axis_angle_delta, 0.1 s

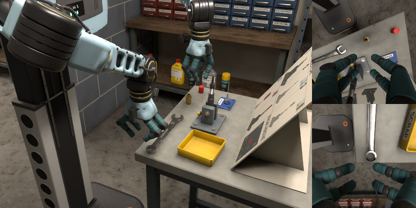R 344 -85 56, 0 0 -100, 100 -3 0, 29, tips 19 -23 109, 19 23 109, -19 23 109, -19 -23 109. L 403 220 136, 0 0 -100, 41 91 0, 28, tips 18 22 132, 19 -22 131, -19 -21 131, -19 21 131. Base. Camera 682 -688 575, -38 77 -51, 90 43 -1

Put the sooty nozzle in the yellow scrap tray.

right position: 0.0 0.0 0.0; gripper: 2.9; thumb: 0.0 -0.1 0.0; index: 0.0 0.1 0.0; middle: 0.0 0.1 -0.1; ring: 0.0 0.0 0.0
left position: 2.6 -2.3 5.9; rotation: -0.03 0.98 -0.18 0.3; gripper: 2.8; thumb: 0.0 0.0 0.0; middle: 0.0 0.0 0.0; ring: 0.0 0.0 0.0
base: 0.0 0.0 0.0
